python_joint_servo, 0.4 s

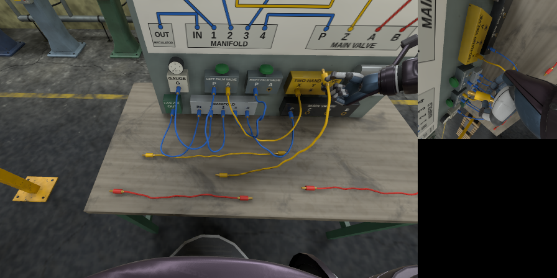R joints 78 76 -78 88 127 -59 104, 526 -291 1124, 36 93 -8, 19 -16 -97, 4, tips 14 26 91, 16 47 93, 6 38 53, -9 36 47, -18 35 43. Torso joints 736. Base. Head 2 56. Camera 121 -2 1445, 56 2 -83, 3 -100 0
arm.servo_j([1.365, 1.326, -1.362, 1.530, 2.220, -1.026, 1.811])
arm.gripper.move(0.004)
arm.move_thumb(0.014, 0.026, 0.091)
arm.move_index(0.016, 0.047, 0.093)
arm.move_middle(0.006, 0.038, 0.053)
arm.move_ring(-0.009, 0.036, 0.047)
arm.move_little(-0.018, 0.035, 0.043)
torso.move(0.736)
base.move(0.000, 0.000, 0.000)
head.move(0.027, 0.978)

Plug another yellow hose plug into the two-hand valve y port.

arm.servo_j([1.349, 1.234, -1.523, 1.365, 2.084, -0.956, 1.957])
arm.gripper.move(0.000)
arm.move_thumb(0.019, 0.051, 0.074)
arm.move_index(0.022, 0.022, 0.072)
